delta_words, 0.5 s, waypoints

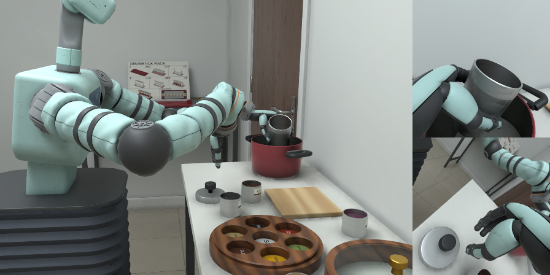R 28 308 1004, 1 100 4, -5 -4 100, 25, tips 12 20 105, 18 58 106, 3 58 106. L 226 288 1204, 38 74 -55, -92 24 -31, 61, tips 13 -4 104, 18 -76 105, 4 -78 105. Base. Camera 411, 0 24 97, 100 0 0

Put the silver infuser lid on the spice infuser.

R left 13 down 28 near 9 tipnear 2 ccw 2 tipleft 1 open 1t501499500i499501500m500501500 L right 0 close 15t503463493i499525498m500514498 B500500500
